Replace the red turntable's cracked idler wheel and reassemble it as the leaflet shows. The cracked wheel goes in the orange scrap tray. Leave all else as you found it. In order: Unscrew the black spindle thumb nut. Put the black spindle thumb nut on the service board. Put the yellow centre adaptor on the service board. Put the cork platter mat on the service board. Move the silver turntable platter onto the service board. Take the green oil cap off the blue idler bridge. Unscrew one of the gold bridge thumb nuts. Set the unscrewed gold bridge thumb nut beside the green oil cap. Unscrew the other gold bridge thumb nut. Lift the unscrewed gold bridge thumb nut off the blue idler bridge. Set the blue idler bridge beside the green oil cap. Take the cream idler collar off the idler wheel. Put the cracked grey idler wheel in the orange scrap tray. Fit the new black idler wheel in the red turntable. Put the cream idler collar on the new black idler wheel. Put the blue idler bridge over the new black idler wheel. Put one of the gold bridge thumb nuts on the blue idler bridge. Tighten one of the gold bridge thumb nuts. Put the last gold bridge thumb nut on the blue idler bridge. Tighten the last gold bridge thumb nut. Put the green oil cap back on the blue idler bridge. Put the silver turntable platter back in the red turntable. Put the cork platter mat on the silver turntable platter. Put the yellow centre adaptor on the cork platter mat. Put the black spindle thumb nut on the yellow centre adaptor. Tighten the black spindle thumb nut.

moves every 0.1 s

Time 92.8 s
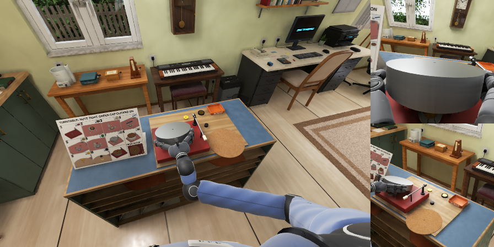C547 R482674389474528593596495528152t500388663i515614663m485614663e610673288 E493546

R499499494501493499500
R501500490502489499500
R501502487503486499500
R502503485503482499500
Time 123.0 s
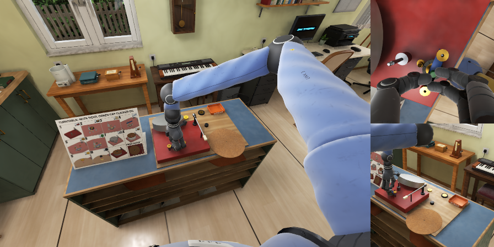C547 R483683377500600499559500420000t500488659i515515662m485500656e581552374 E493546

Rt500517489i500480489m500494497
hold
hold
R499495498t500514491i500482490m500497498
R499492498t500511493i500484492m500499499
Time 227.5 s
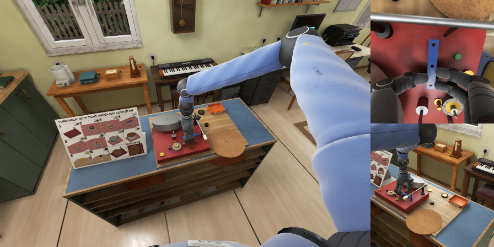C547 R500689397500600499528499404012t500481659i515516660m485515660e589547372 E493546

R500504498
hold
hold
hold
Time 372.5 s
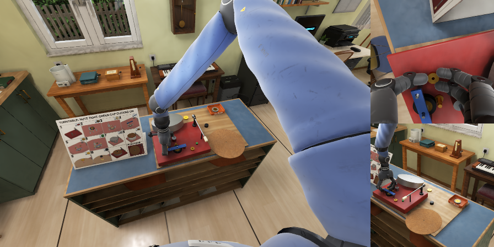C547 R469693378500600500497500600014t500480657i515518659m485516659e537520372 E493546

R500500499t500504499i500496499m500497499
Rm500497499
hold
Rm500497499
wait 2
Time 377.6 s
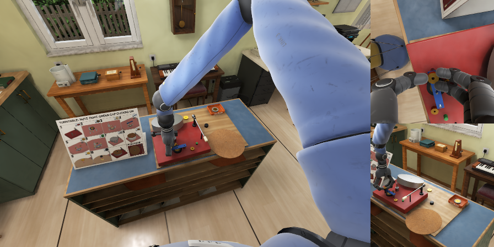C547 R476684371500600500497500600013t500480659i515517659m485515660e546513371 E493546

hold
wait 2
R499499499500509500500t500505498
R498499499500519500500m500497499
R498499499500533500500t500505497e522526508
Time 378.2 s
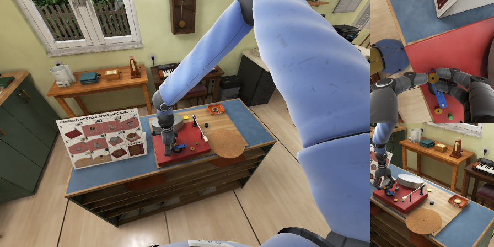C547 R476684371500600500506500600013t500480659i515517659m485515660e548515372 E493546

R498499499500544500500e530535510
R499500500500550500500i500495497
R498499500501551500500
R498499500501552500500
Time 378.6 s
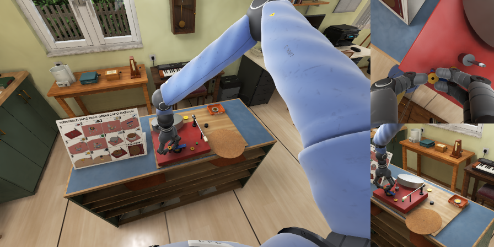C547 R475684371500600500571500570013t500480658i515516659m485515660e558527374 E493546

R498499500500552500500e512519503
R498499500500551500500
R499499501500551500500
R499499501501551500500
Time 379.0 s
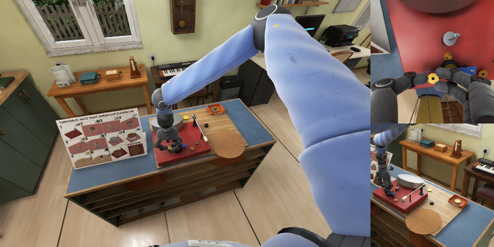C547 R475684372500600500600500503013t500480658i515516659m485515660e563534376 E493546

R500499501501551500500
R500499501500550500500e510518501
R500499500500552500500
R500499500500552500500
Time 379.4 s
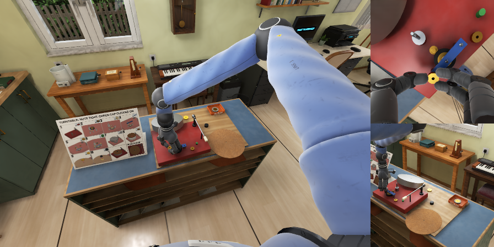C547 R475684372500600500574500433013t500480658i515516659m485515660e568542376 E493546

R500499500500551500500e509519500
R501499500500551500500
R501499500500550500500
R501499499500547500500e507515500
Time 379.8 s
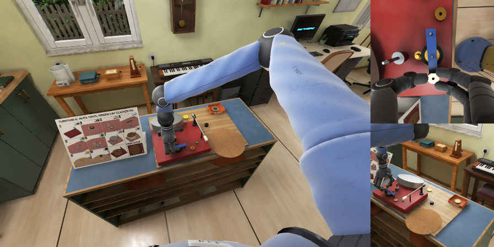C547 R475682372499600500510500401013t500480658i515516659m485516660e573549376 E493546

R501500499500546499500t500505498i500496498m500496497
R500500499501546500500
R501500498501548500500e504505500
R501499498500549500500
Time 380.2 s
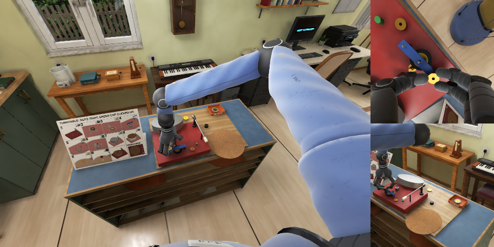C547 R476685372500600500445500417013t500481658i515517659m485516659e574555376 E493546

R500499498500549500500
R500499498500548500500e506515499
R500499498500549500500
R499499498500549500500
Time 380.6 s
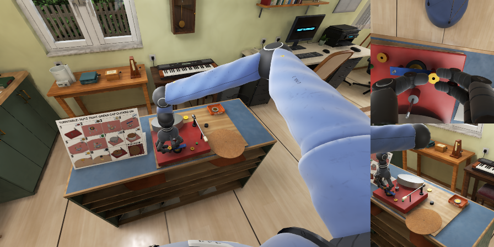C547 R476684372500600500406500465013t500481658i515517659m485516659e576559376 E493546

R499499498500549500500e507516498
R499499498501549500500
R498499498501549500500e503512499
R498500498501549500500
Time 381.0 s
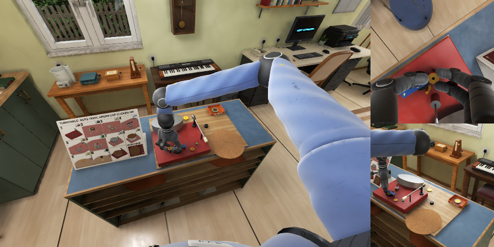C547 R476685372500600500410500544013t500481658i515517659m485515659e577565375 E493546

R498499498500549500500
R498499499500549501500e503512498
R498499499500542500500
R498499499500523500500
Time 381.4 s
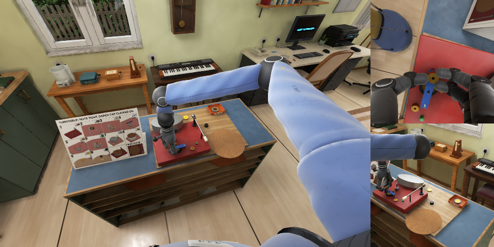C547 R475684372500600500458500591013t500480658i515517659m485515659e578569374 E493546

hold
hold
R498498499e498494501
R498497499e499491501
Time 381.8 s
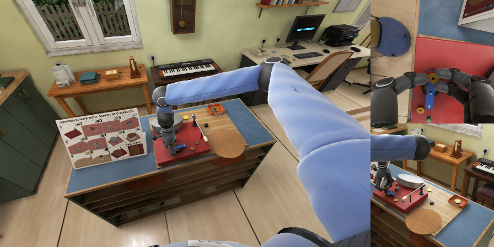C547 R475684372500600500464500593013t500480658i515517659m485515659e578569375 E493546

Re498492501
hold
hold
hold
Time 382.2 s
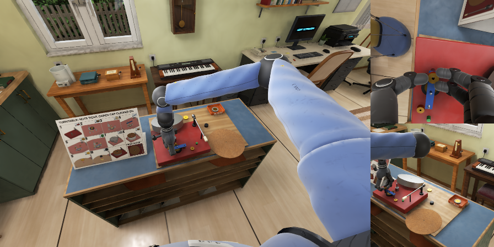C547 R475684371500600499464500593013t500481658i515517659m485515659e578567375 E493546

R498497500502498498500t500503499i500497499m500497499e492492502
R498497501504496497500t500501500i500499500m500499500e486486503
R497497500503487497500t500499500i500501500m500501500
R498497500500476498500t500498500i500502500m500503500
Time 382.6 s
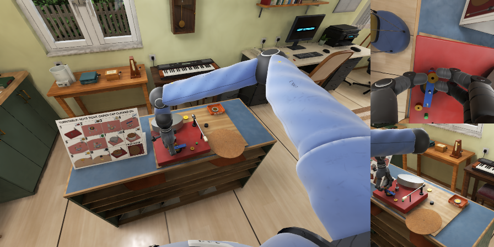C547 R475684372503600503457499590015t500479659i515517660m485515660e574563376 E493546

R499498500499464498500t500498499i500504499m500504499e497489501
R499498499499456498500t500497499i500505500m500505500
R499498499498452498500t500496499i500505500m500506500
R499499499498449498500t500497500i500503501m500505501
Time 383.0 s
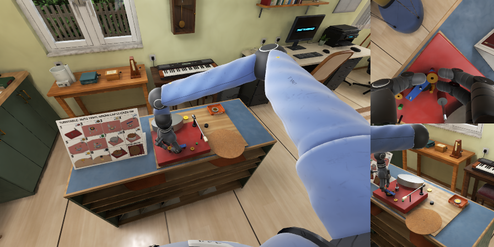C547 R475684372503600503413502549024t500475658i515522659m485521659e572559376 E493546

R499498499498450499500t500499501i500502501e497485501
R500499498498449498500
R499498499498450498500t500501500e495484501
R499499498498450498500
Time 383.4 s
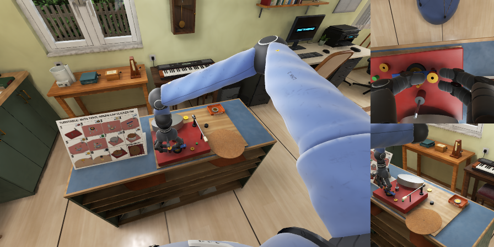C547 R475684372503600503401504487027t500474659i515523660m485524660e570552376 E493546

R499499499498449499500e495485499
R499500499498449499500
R499497499498449498500
R499496499499450498500e493483500
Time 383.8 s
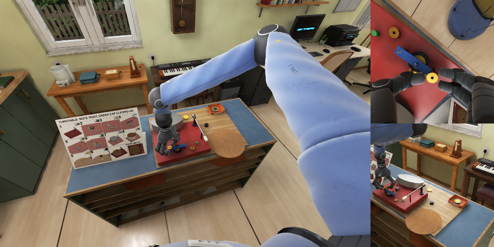C547 R475682372503600503444504417027t500474658i515524660m485524660e567545376 E493546

R500500498498450498500e491484500
R499499499498449498500
R499499499498449498500e493485499
R499499499498449499500
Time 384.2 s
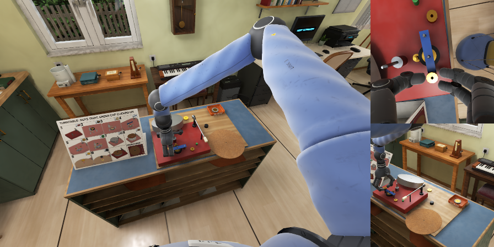C547 R475685372504600503515502401027t500474658i515524660m485524660e563539376 E493546

R499498500498450499500e492484498
R500499499498449498500
R499498499499449498500e487481497
R499498498498449499500
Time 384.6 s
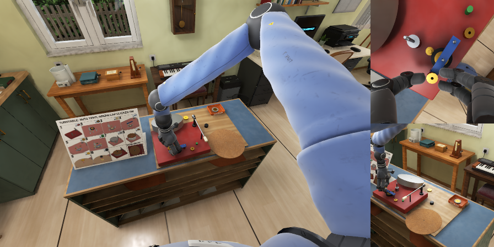C547 R475684372503600503578499438027t500474658i515524660m485524660e558531375 E493546

R499498499498450499500
R500499499498449498500e488484497
R499499499498449498500
R499498499498449498500e483481495
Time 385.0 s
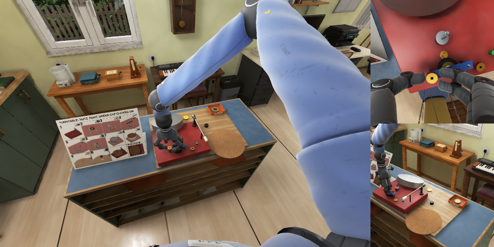C547 R475684372503600503600496507027t500474658i515524660m485524660e552523374 E493546

R499498499498449499500
R499498498498449499500
R500499499498449498500e484484495
R500499499499449498500
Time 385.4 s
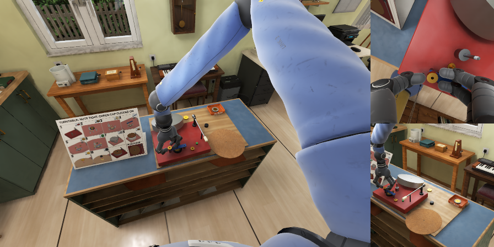C547 R476684372503600503568496573027t500474658i515524660m485524660e545515371 E493546

R498498499499450499500
R499499499498449499500e482485493
R500499499498455498500
R499498499499472499500
